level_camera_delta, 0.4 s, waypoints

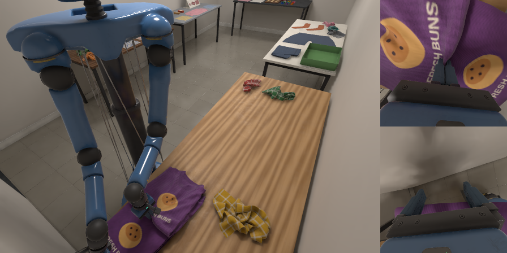R -415 976 189, -17 93 -34, -76 10 65, 93. L -229 935 386, 10 100 2, -61 7 -79, 6. Base. Camera 1798, -3 68 73, 100 4 0

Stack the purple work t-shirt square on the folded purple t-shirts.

R516500516502498499499 L500495499496499502494 B500500500
